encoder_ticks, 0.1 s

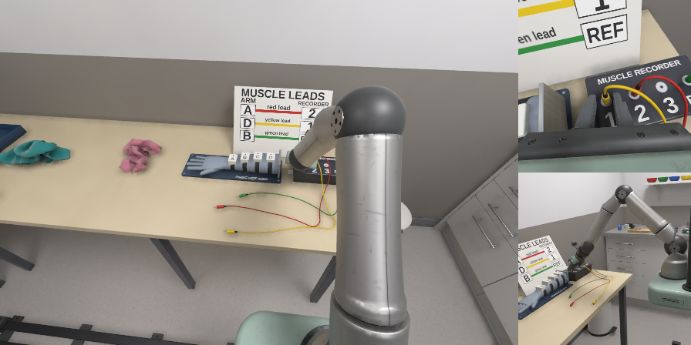R joints -5 39 5 108 56 -19 -43, 681 52 82, 69 -12 -71, -17 -98 0, 26. Torso joints 506. Base. Head 6 47. Camera 11 158 717, 68 7 -73, 10 -99 0
1989,2497,2106,3282,2682,1829,1562,26,506,0,0,2048,2114,2583

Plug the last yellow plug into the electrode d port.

1991,2497,2108,3283,2678,1827,1565,26,506,0,0,2048,2114,2583
